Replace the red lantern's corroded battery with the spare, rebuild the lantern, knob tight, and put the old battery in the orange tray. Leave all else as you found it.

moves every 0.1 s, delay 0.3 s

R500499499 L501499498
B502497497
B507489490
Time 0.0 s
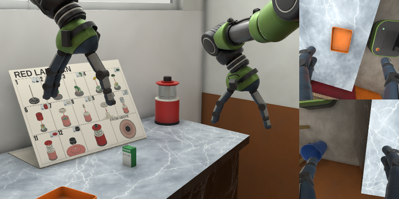C512 R564572535500600500410500544126t500425646i512574647m488574647e579489466 L464540462500600500590500456126t500575645i512426647m488426647e496456403

B514479481
B522468471
B527458463
B532450456
B534446452
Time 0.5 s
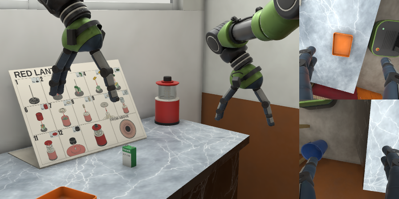C512 R569571541500600500412500547126t500425646i512574647m488574647e580489471 L466539472500600501588500453126t500575645i512426647m488426647e496456410

B535444450
B534444450
B533447452
R501498497 B531452456
B526459463
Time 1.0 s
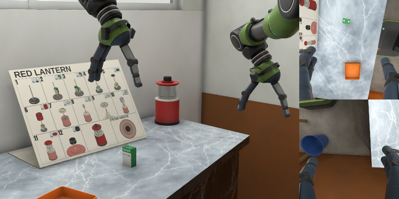C512 R593572574500600499421501561126t500425646i512574647m488574647e592489500 L480540523500600499579499439126t500575645i512426647m488426647e499456453

B521468471
B514479481
B507490491
hold
hold
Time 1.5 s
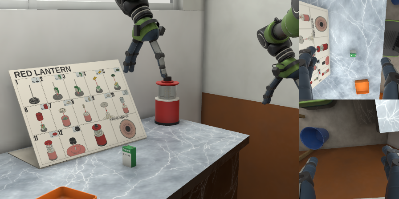C512 R616573595500600499429501571126t500425646i512574647m488574647e607489524 L498540559500600499570499429126t500575645i512426647m488426647e509457492

hold
hold
hold
hold
hold
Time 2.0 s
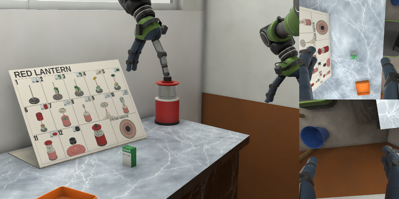C512 R618571596500600500430500572126t500425646i512574647m488574647e609489527 L499539562500600500569500428126t500575645i512426647m488426647e510457496

hold
hold
hold
hold
hold
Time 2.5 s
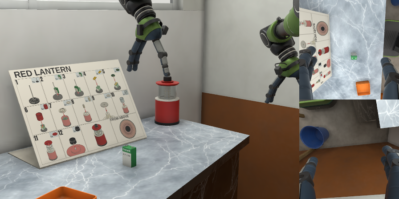C512 R619572597500600500431500572126t500425646i512574647m488574647e609489527 L500540563500600500569500428126t500575645i512426647m488426647e510456496

R492498503502504504500t500505500i500495500m500495500 L501501503504511499500t500493500i500507500m500507500
R483495507504508509500 L502502506508522499500t500488500i500512500m500512500
R469491514506514516500i500496500m500496500 L504502511513538497500t500488500i500511500m500511500
R459488520508518521500t500502500 L505501513515548496500t500489500i500511500m500511500
R450485525509522526500t500511503i500492502m500492502 L505498514515556495500t500489500i500511500m500511500
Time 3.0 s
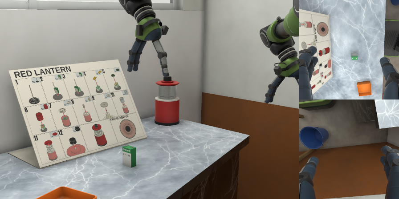C512 R617572597498600500432498573126t500428646i512571647m488571647e609489527 L500540564500600502566501425124t500571646i512430647m488430647e510456497

R446483527509524528500t500504501i500498501m500498501 L505495513515559495500t500489500i500511500m500511500
R443481528509525530500t500510502i500492502m500492502 L506492510513560495500t500489500i500511500m500511500
R442480528509525530500t500499499i500501499m500501499 L507490508512561496500t500489500i500511500m500511500
R442479527508525530500t500505500i500496500m500496500 L507488507511561497500t500489500i500511500m500511500
R442478526507526531500t500493498i500505498m500505498 L507486506511561497500t500489500i500511500m500511500
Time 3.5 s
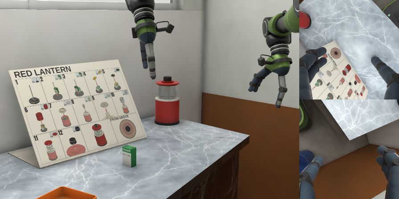C512 R599567607470594516459472587111t500436647i512565648m488565648e609489529 L502540570514597517503517402088t500553646i512448647m488448647e512456497

R442476525506526531500 L507485505510561498500t500492499i500506499m500506499
R442475525505526531500 L507484504510561499500t500498500i500502500m500502500
R443474524504526531500 L507482504509562500500t500493499i500506500m500506500
R443473524503526531500 L507482503509562501500t500484496i500513498m500513498
R443472523501527530500 L507481503508562502500t500501500i500501500m500501500
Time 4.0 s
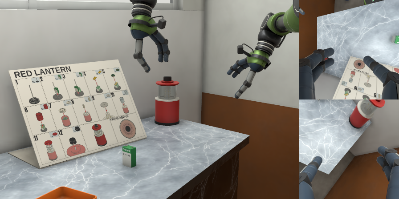C512 R575559619445574540506456589115t500434646i512566647m488566647e609489528 L505535574533594512430532436058t500538645i512462646m488462646e516459495

R443471523500527530500 L508482503508561503500t500506501
R443469522499527530500 L508482503508561505500
R444469522499527530500 L508482503508561506500
R446468520498526528500 L508482503508561508500
R450470518497524526500 L509483503508559508500
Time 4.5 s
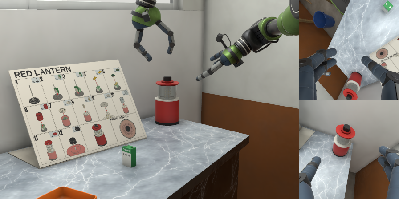C512 R551547630440548563554466577118t500432646i512567647m488567647e607489526 L508528575533594493407534516053t500535645i512466646m488466646e519464491

R459475514496519521500 L508486502507550508500
R470481510497514516500 L506489502506539507500
R482488505498509509500 L504493501504525505500
hold
hold
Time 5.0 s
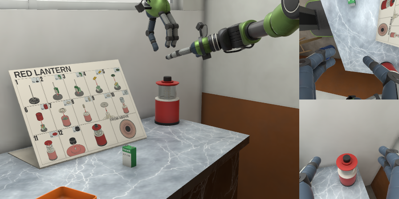C512 R531535639450531581584494555118t500432646i512567647m488567647e602489525 L511522577513598483446521581056t500537645i512464647m488464647e523469486

R500498499 L500499498
hold
hold
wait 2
R500497498 L500498497
hold
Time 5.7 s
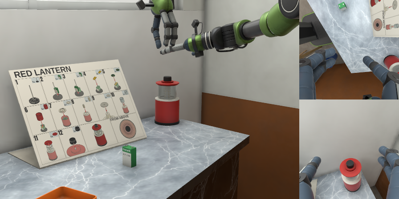C512 R528533640453530583587500550118t500432646i512567647m488567647e600489525 L512521577507599484459517589056t500537645i512464647m488464647e524471484

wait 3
R499500498 L499500498
R499503498e499504502 L500503498e499503501
R500508498e499509502 L500509498e499509501
R500515499e499516502 L500515498e499515502
R500521499e499522502 L500521499e499521502
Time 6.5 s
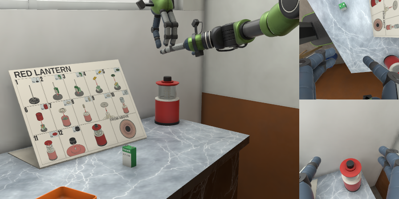C512 R528533640453530583587500550118t500432646i512567647m488567647e600489525 L512520577507599484459517589056t500537645i512464647m488464647e524471484

R500527499e499525503 L500527499e499525502
R500532499e499527504 L500532499e499527501
R500532498e499527504 L500532499e499527501
R500529498e499527503 L500530498e499527501
R500527498e499527502 L500528498e499526501
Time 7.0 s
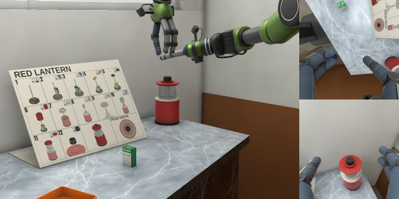C512 R528540640453530583587500550118t500432646i512567647m488567647e600495525 L512527577507598484459517589056t500537645i512464647m488464647e524478484

R500525498e499527502 L500526498e499526501
R500526499e499527502 L500526498e499526501
R500526499e499527502 L500527499e499526502
R500526499e499527502 L500526499e499526502
R500525499e500527501 L500525499e499526502
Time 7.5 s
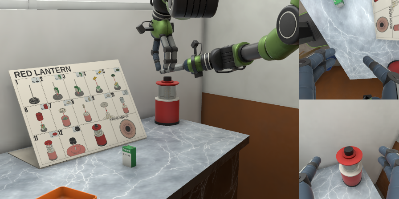C512 R528552639453529583587500550118t500432646i512567647m488567647e600507526 L512540577507599484459517589056t500537645i512464647m488464647e524489484

R500526499e499527502 L500526498e499527501
R500525498e500527501 L500526498e499527501
R500526498e499527502 L500527498e499527501
R500527499e499527502 L500527499e499526501
R500526499e499527502 L500526499e499526502
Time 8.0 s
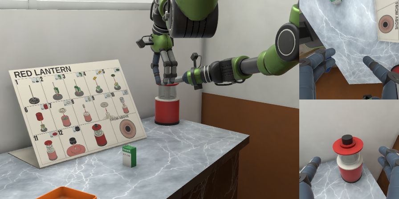C512 R528563640453530583587500550118t500432646i512567647m488567647e600518526 L511551577507599484459517589056t500537645i512464647m488464647e524500484

R500525499e499527502 L500526499e499526502
R500525499e500527501 L500525499e499526501
R500526498e500527501 L500526498e499527501
R500526499e500527502 L500526498e499527501
R500526499e499527502 L500527498e499527501
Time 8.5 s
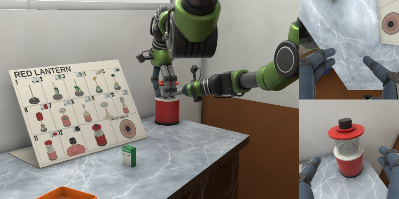C512 R528573640453529583587500550118t500432646i512567647m488567647e600529526 L511561577507599484459517589056t500537645i512464647m488464647e524511484

R500526499e499527502 L500527499e499526502
R500525499e500527501 L500526499e499526502
R500523499e500528500 L500523499e499526502
R500518499e500526499 L500518499e499524502
R500512499e500518500 L500511499e499517502
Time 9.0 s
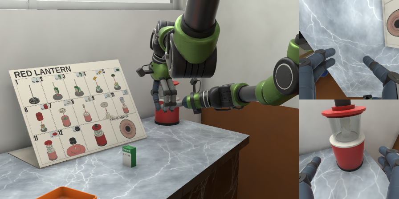C512 R528585640453530583587500550118t500432646i512567647m488567647e600540526 L511573577507598484459517589056t500537645i512464647m488464647e524522484

L500505499
hold
hold
R494498507t500501500i500498500m500498500
R487497517t500504500i500495500m500495500
